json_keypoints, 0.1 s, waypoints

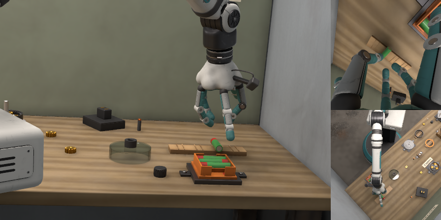R 749 149 94, 22 11 -97, -63 77 -6, 30, tips 0 -23 147, 113 -36 129, 13 18 147, -14 19 146, -113 -37 129. Base. Camera -136 -695 372, 63 75 -21, 77 -63 7
{"arm": {"points": [722.3, 135.8, 210.3, 764.4, 129.8, 95.3, 732.7, 168.3, 92.6], "thumb": [0.0, -23.0, 146.6], "index": [112.8, -36.5, 128.9], "middle": [13.5, 18.0, 146.6], "ring": [-13.8, 18.7, 146.3], "little": [-112.6, -36.7, 129.3]}, "base": [0.0, 0.0, 0.000]}

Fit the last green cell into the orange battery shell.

{"arm": {"points": [755.8, 154.3, 191.0, 787.6, 154.0, 72.6, 746.7, 183.5, 72.3], "thumb": [0.0, -23.2, 146.7], "index": [112.2, -36.3, 129.7], "middle": [13.6, 18.5, 146.3], "ring": [-13.8, 18.9, 146.3], "little": [-112.2, -36.5, 129.7]}, "base": [0.1, 0.0, 0.000]}
